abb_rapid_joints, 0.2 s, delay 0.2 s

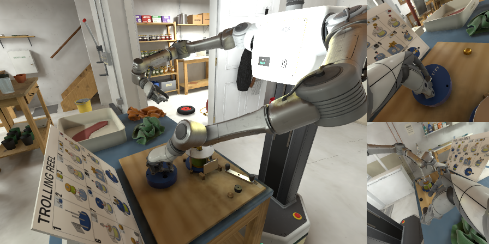R joints 54 66 -60 78 147 -81 -30, 538 -292 211, -71 41 -57, 50 87 0, 21, tips 15 24 122, 17 77 124, 7 47 80, -11 43 71. L joints 65 37 -93 83 41 -26 64, 712 42 45, -5 -17 -98, -87 49 -4, 6, tips 17 -34 122, 19 -66 123, 7 -47 72, -11 -44 64. Torso joints 804. Base. Camera 852 558 498, -39 -82 -43, -89 44 -4
T_ROB_R: MoveAbsJ [54.1,65.8,-60.3,78.5,146.9,-80.7,-30.1], vmax, fine, tool0;
T_ROB_R: g_MoveTo 21.4;
T_ROB_R: Set_thumb [15.4,24.5,122.0];
T_ROB_R: Set_index [16.9,77.1,123.8];
T_ROB_R: Set_middle [6.7,47.1,79.9];
T_ROB_R: Set_ring [-10.9,43.3,71.3];
T_ROB_L: MoveAbsJ [64.8,37.0,-93.4,83.1,40.8,-25.6,64.0], vmax, fine, tool0;
T_ROB_L: g_MoveTo 6.4;
T_ROB_L: Set_thumb [17.0,-34.1,121.6];
T_ROB_L: Set_index [18.5,-66.2,123.1];
T_ROB_L: Set_middle [7.1,-47.3,72.5];
T_ROB_L: Set_ring [-10.7,-43.9,64.3];
Set_torso [804.3];
Set_base [0.0,0.0,0.0];

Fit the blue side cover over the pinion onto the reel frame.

T_ROB_R: MoveAbsJ [54.0,65.9,-60.3,78.6,147.0,-80.6,-30.1], vmax, fine, tool0;
T_ROB_R: Set_thumb [15.9,24.3,122.1];
T_ROB_R: Set_index [17.0,77.4,123.8];
T_ROB_R: Set_middle [6.7,47.1,80.0];
T_ROB_R: Set_ring [-10.9,43.9,71.2];
T_ROB_L: MoveAbsJ [71.9,42.4,-94.0,92.1,45.8,-29.5,65.3], vmax, fine, tool0;
T_ROB_L: g_MoveTo 0.0;
T_ROB_L: Set_thumb [18.0,-45.2,117.9];
T_ROB_L: Set_index [20.5,-55.4,118.5];
T_ROB_L: Set_middle [7.1,-48.3,67.5];
T_ROB_L: Set_ring [-10.7,-45.5,60.3];
